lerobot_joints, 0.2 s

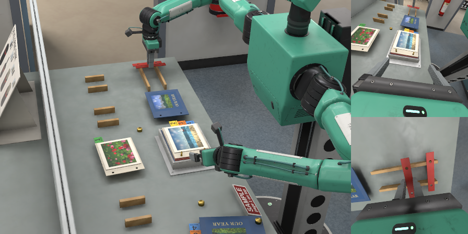R joints 91 91 -96 117 -92 85 27, 430 -501 65, 1 2 -100, -2 -100 -2, 20. L joints 108 80 -121 128 140 -44 107, 416 214 124, -1 -84 -54, -100 1 0, 110. Torso joints 624. Base. Camera 924 1451 1170, -25 -79 -57, -96 28 3
{"right_j1.pos": 90.9, "right_j2.pos": 90.5, "right_j3.pos": -95.6, "right_j4.pos": 117.0, "right_j5.pos": -91.7, "right_j6.pos": 84.9, "right_j7.pos": 27.4, "right_grip.pos": 18, "left_j1.pos": 108.2, "left_j2.pos": 79.9, "left_j3.pos": -121.5, "left_j4.pos": 127.5, "left_j5.pos": 139.6, "left_j6.pos": -44.0, "left_j7.pos": 106.7, "left_grip.pos": 100, "t1.pos": 624.0, "forward.pos": 0.0, "left.pos": 0.0, "turn_left.pos": 0.0}

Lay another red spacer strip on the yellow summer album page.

{"right_j1.pos": 91.3, "right_j2.pos": 87.9, "right_j3.pos": -93.7, "right_j4.pos": 120.7, "right_j5.pos": -90.7, "right_j6.pos": 87.1, "right_j7.pos": 33.7, "right_grip.pos": 0, "left_j1.pos": 108.1, "left_j2.pos": 79.9, "left_j3.pos": -121.5, "left_j4.pos": 127.5, "left_j5.pos": 139.6, "left_j6.pos": -44.1, "left_j7.pos": 106.7, "left_grip.pos": 100, "t1.pos": 624.0, "forward.pos": 0.0, "left.pos": 0.1, "turn_left.pos": 0.0}
